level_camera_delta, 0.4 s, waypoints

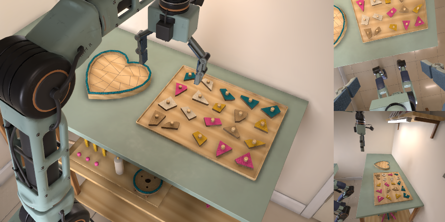R 29 559 617, 0 100 0, 89 0 -45, 138. Base. Camera 974, 3 75 66, 100 -4 0

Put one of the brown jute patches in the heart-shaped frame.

R500499499 B552449478
